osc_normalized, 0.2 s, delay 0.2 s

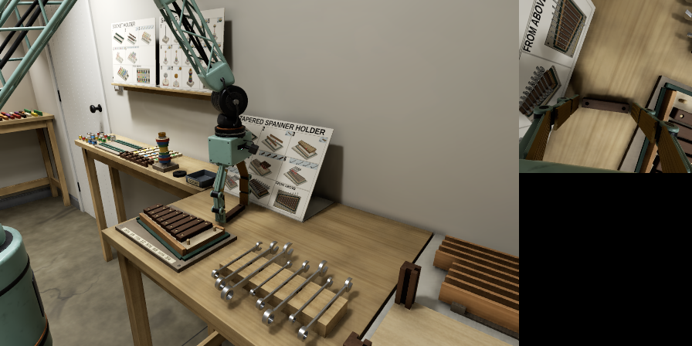R 647 -253 25, 0 0 -100, -97 -23 0, 128. Base. Camera 12 -930 481, 70 62 -34, 66 -75 -1

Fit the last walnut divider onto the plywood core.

[0.000, 0.000, 0.000, 0.000, 0.000, 0.000, 0.01, 0.000, 0.000, 0.000]
